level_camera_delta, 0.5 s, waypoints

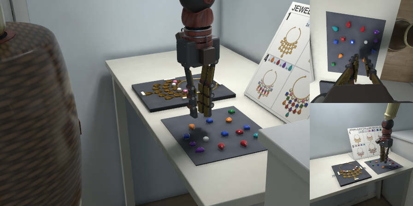R 86 402 893, 0 100 1, -89 1 -46, 19. Camera 1246, -2 39 92, 100 6 0

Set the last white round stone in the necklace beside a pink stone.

R510512437499500500500
